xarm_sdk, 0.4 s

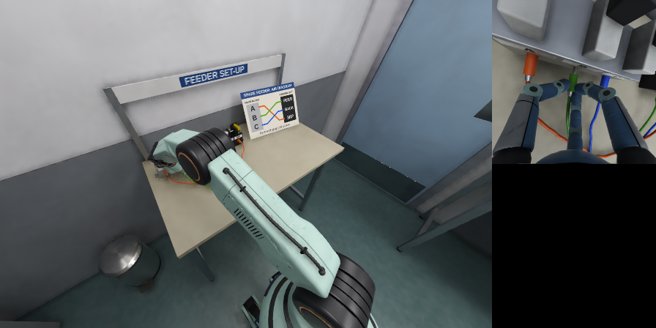R 718 103 50, 47 -21 -86, -23 -97 11, 7, tips 0 -15 145, 4 7 144, -7 9 145. Base. Camera 38 163 682, 57 -41 -71, -58 -81 0
arm.set_servo_cartesian([718.4, 102.6, 49.9, 172.9, -29.9, -10.0])
arm.set_gripper_position(41)
arm.move_thumb(0.0, -15.1, 145.3)
arm.move_index(3.7, 7.1, 144.4)
arm.move_middle(-7.2, 8.7, 144.5)
base.move(0.0, 0.0, 0.0)

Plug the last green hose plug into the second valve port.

arm.set_servo_cartesian([722.2, 102.1, 49.3, 173.0, -30.0, -10.0])
arm.set_gripper_position(141)
arm.move_thumb(0.0, 12.0, 128.3)
arm.move_index(-23.4, -13.4, 116.4)
arm.move_middle(21.2, -12.2, 117.6)
base.move(0.2, 0.0, 0.0)
